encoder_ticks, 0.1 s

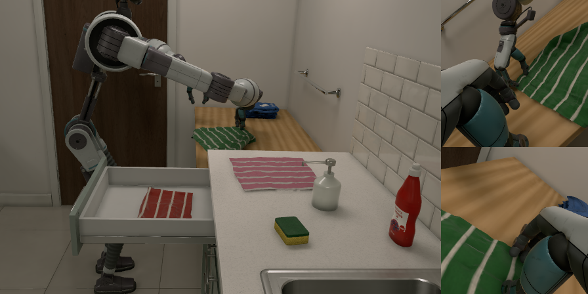R joints 87 11 -89 63 100 -49 -49, 748 182 821, 0 2 -100, 0 100 2, 42, tips 21 27 153, 30 89 154, 6 89 154. L joints 75 85 -80 135 39 -40 47, 517 296 948, 10 -4 -99, -91 40 -11, 45, tips 21 -25 153, 30 -90 155, 6 -91 154. Torso joints 508. Base. Camera 31 -2035 1503, 25 91 -33, 97 -25 5
3042,2172,1038,2769,3191,1489,1493,42,21,27,153,30,89,154,6,89,154,2897,3019,1137,3588,2492,1594,2580,45,21,-25,153,30,-90,155,6,-91,154,508,0,0,2048

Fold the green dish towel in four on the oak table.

3039,2171,1040,2767,3193,1490,1487,38,21,29,153,30,88,154,6,87,154,2898,3019,1138,3587,2494,1594,2579,45,22,-25,153,30,-90,155,6,-91,154,508,0,0,2048
